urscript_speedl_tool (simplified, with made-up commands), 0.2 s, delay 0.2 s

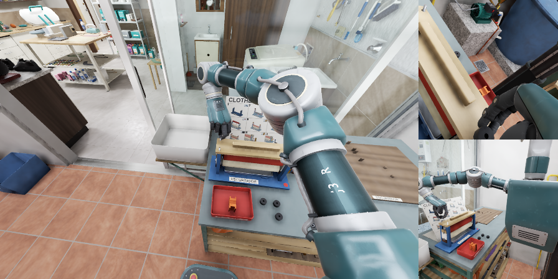R 49 400 424, -1 100 1, 33 1 -94, 18, tips 15 30 124, 24 62 125, 7 63 125, -10 42 56, -22 42 51. Base. Camera 623, 0 72 69, 100 0 0

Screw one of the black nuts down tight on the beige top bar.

speedl(in_tool([-0.003, 0.002, -0.014, 0.00, 0.00, 0.00]), a=5)
rq_move(247)
set_thumb([0.000, 0.000, 0.000])
set_index([0.000, 0.000, 0.000])
set_middle([0.000, 0.000, 0.000])
set_ring([0.000, 0.000, 0.000])
set_little([0.000, 0.000, 0.000])
set_base([0.000, 0.000, 0.00])
